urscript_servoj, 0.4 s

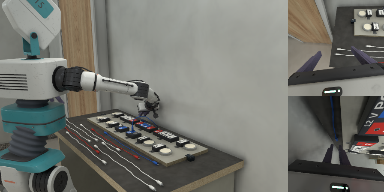R joints 68 51 -88 59 142 -32 108, 686 -313 50, 63 53 -57, -65 76 0, 23. L joints 107 66 -116 114 74 -46 33, 541 258 143, 53 -23 -82, -39 -92 0, 128. Torso joints 360. Base. Camera -961 -937 554, 92 34 -21, 34 -94 -3
servoj([1.1799, 0.8934, -1.5378, 1.0295, 2.4782, -0.5505, 1.8936]) # right
rq_move(209) # right
servoj([1.8747, 1.1465, -2.0327, 1.9941, 1.2921, -0.8087, 0.5684]) # left
rq_move(0) # left
set_torso([0.360])
set_base([0.000, 0.000, 0.0000])

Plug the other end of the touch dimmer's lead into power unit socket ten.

servoj([1.1029, 0.8461, -1.4514, 0.9508, 2.4578, -0.5672, 1.8513]) # right
servoj([1.8744, 1.1471, -2.0330, 1.9953, 1.2904, -0.8084, 0.5694]) # left
